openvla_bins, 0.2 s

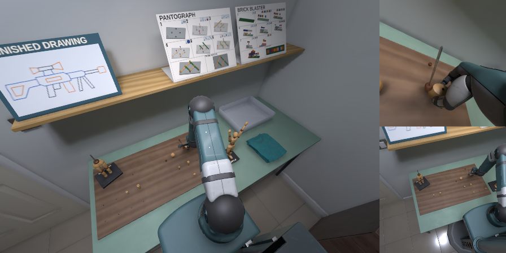R -14 150 1087, -11 68 72, -3 -73 68, 16, tips 16 25 124, 15 68 125, 6 44 72. Base. Head -28 47. Camera 947, 0 -68 -73

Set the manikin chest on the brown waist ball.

122 119 115 128 126 125 4 128 129 128 128 128 128 128 128 126 128 128 128 128 128
